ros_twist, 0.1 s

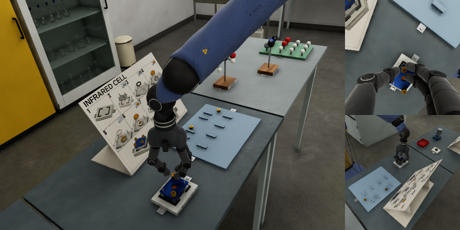R 843 230 63, 0 0 -100, -91 -41 0, 12, tips 0 -18 177, 15 17 178, -15 17 178. Camera 491 718 684, 46 -69 -57, -86 -49 -10

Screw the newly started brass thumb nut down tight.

twist: {linear: {x: -0.009, y: 0.007, z: 0.003}, angular: {x: -0.03, y: 0.02, z: 1.89}}
gripper: {position: 0.012}
thumb: {thumb_x: 0.000, thumb_y: 0.000, thumb_z: 0.000}
index: {index_x: 0.000, index_y: 0.000, index_z: 0.000}
middle: {middle_x: 0.000, middle_y: 0.000, middle_z: 0.000}
